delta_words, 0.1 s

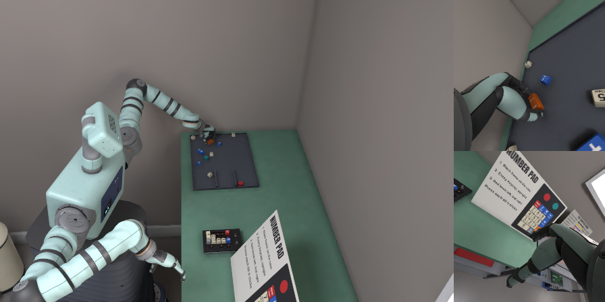R -150 1107 751, 0 100 0, 98 0 -21, 81, tips 13 -10 103, 18 89 104, 3 90 105. L -48 1313 1680, 5 100 4, -73 7 -68, 21, tips 13 -15 104, 13 -62 106, 5 -36 62. Camera 1331, 2 63 77, 100 -3 0

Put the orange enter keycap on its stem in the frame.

R right 0 tipaway 0t500500500 L right 0 close 4t500498500i500505500m500500500
